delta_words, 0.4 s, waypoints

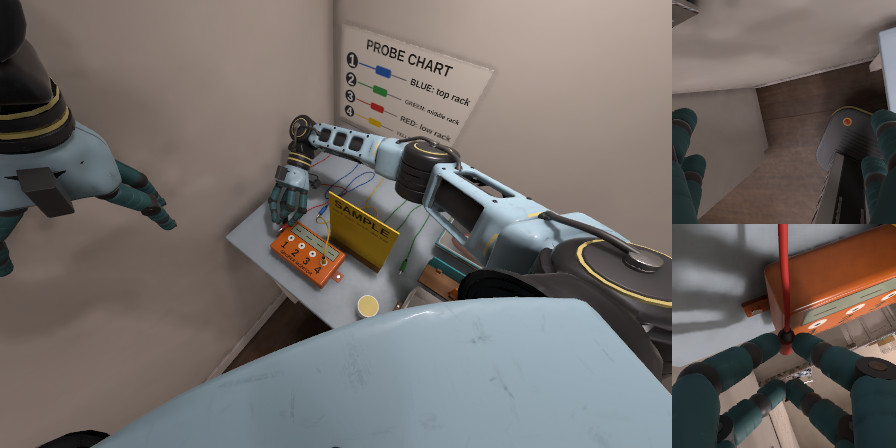R -135 489 299, -30 55 -78, 75 -37 -55, 6, tips 18 -9 132, 19 13 132, -19 7 131, -19 -5 131. L -273 217 122, -42 90 -8, 71 39 58, 112, tips 19 66 131, 19 -66 131, -19 -66 131, -19 66 131. Base. Head -20 60. Camera 552, 0 87 50, 100 0 0

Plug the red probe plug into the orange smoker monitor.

R right 2 down 8 near 2 tipaway 0 close 6t500504498i500493497m500496498r500503499 L right 0 B500500500
